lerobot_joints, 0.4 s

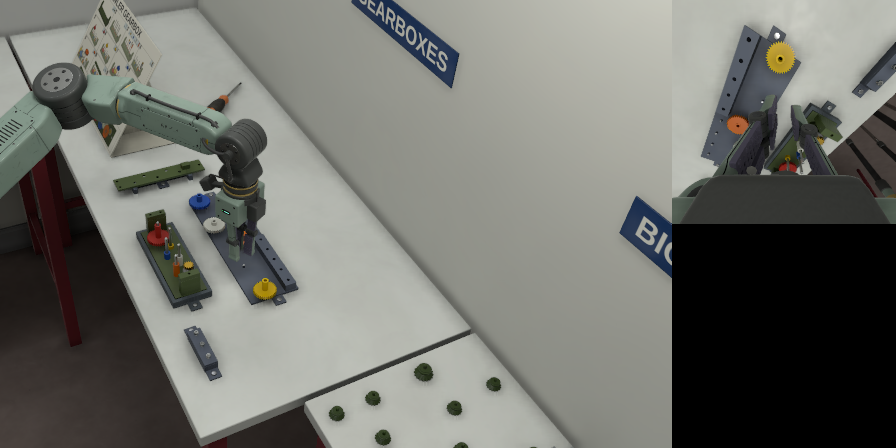R joints -12 109 88 91 -109 -92 3, 662 -309 903, -1 1 -100, -99 -13 1, 18. Torso joints 591. Base. Camera -121 -1043 1921, 63 41 -66, 61 -78 9
{"j1.pos": -12.1, "j2.pos": 109.1, "j3.pos": 88.1, "j4.pos": 91.1, "j5.pos": -109.4, "j6.pos": -91.8, "j7.pos": 3.3, "grip.pos": 15, "t1.pos": 591.2, "forward.pos": 0.0, "left.pos": 0.0, "turn_left.pos": 0.0}

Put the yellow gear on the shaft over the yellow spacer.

{"j1.pos": -1.9, "j2.pos": 106.2, "j3.pos": 92.0, "j4.pos": 81.1, "j5.pos": -106.3, "j6.pos": -90.5, "j7.pos": 3.8, "grip.pos": 15, "t1.pos": 591.8, "forward.pos": 0.1, "left.pos": -0.1, "turn_left.pos": 0.0}
